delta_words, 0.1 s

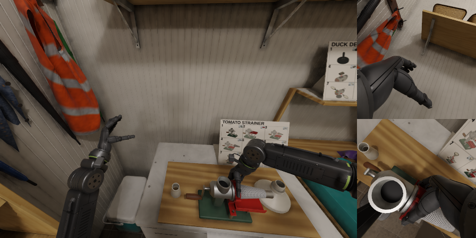R 231 519 258, -22 73 -64, 6 67 74, 81, tips 13 -8 104, 18 93 103, 3 87 105, -11 84 102, -24 83 88. L -211 286 380, 69 0 73, 61 55 -57, 81, tips 13 10 103, 18 -89 104, 3 -90 105, -11 -90 102, -24 -88 86. Base. Camera 685, 0 55 84, 100 0 0

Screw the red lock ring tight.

R near 3 tipaway 0t500499500i501502499m500502500r500503500l500502499 L up 1 near 2 tipaway 0t500500500 B500500500
